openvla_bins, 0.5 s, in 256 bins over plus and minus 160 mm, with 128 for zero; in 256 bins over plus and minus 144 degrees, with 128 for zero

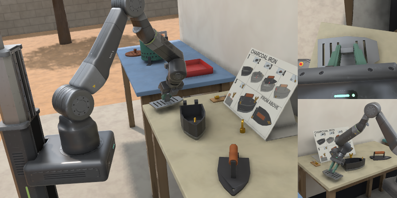R 89 -14 1699, -18 51 84, 90 -25 35, 28. Camera 1469, -10 -93 -36

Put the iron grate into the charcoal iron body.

148 87 62 137 156 136 0
